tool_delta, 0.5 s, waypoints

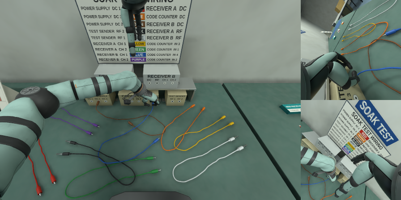R -41 121 313, 0 100 0, 0 0 100, 81, tips 13 -10 103, 18 89 104, 3 90 105. L 5 473 400, 1 98 18, -100 0 8, 4, tips 19 -27 90, 15 -50 92, 6 -37 53. Base. Head 0 39. Camera 554, 0 73 68, 100 0 0

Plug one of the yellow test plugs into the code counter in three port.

R501501501500500500500 L592637413503493513504t496502500i499495499m500501509 B500500500
